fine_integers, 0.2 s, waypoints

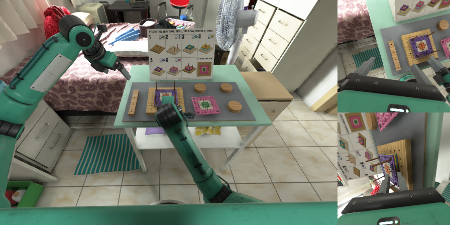R 596 -3 77, 81 1 -58, -58 0 -81, 23. L 647 215 222, 39 -19 -90, -43 -90 1, 108. Base. Camera 132 1 558, 65 -1 -76, -2 -100 0
59577,-307,7655,-16524,16437,-8405,2275,64738,21489,22151,28934,-6517,6567,10759,0,0,0

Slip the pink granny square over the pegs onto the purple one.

59230,-4801,9147,-16527,16451,-8412,2275,64770,21420,22148,28956,-6527,6561,10759,1,1,-3
